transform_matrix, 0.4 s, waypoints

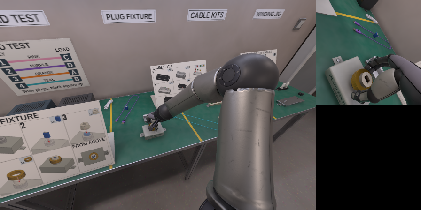R 506 -217 859, 0 0 -100, 99 13 0, 51, tips 13 7 105, 20 71 105, 5 71 106, -8 34 56. Base. Camera 125 -42 1357, 67 -37 -64, -48 -88 0
matrix: -0.126 0.992 -0.004 0.506 0.992 0.126 0.004 -0.217 0.005 -0.003 -1.000 0.859; gripper: 0.051; thumb: 0.013 0.007 0.105; index: 0.020 0.071 0.105; middle: 0.005 0.071 0.106; ring: -0.008 0.034 0.056
base: 0.000 0.000 0.000

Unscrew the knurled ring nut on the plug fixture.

matrix: 0.765 0.644 0.003 0.506 0.644 -0.765 -0.004 -0.217 0.000 0.005 -1.000 0.858; gripper: 0.052; middle: 0.005 0.072 0.106; ring: -0.008 0.034 0.054
base: 0.000 -0.001 0.001
